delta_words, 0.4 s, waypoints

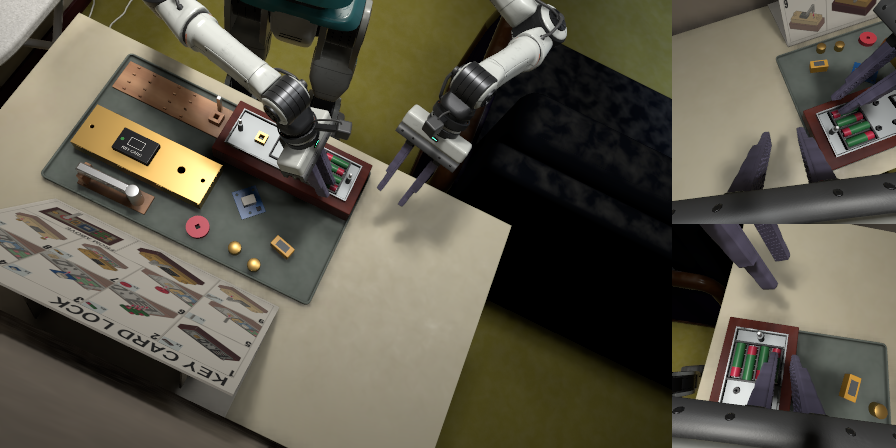R 136 961 388, 38 91 -18, -41 -1 -91, 20. L 268 919 367, -31 85 -43, -80 0 59, 41. Base. Camera 1044, 15 94 30, 99 -16 0

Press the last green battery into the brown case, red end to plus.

R left 12 up 16 tipleft 2 close 1 L down 1 near 3 tipaway 0 B500500500
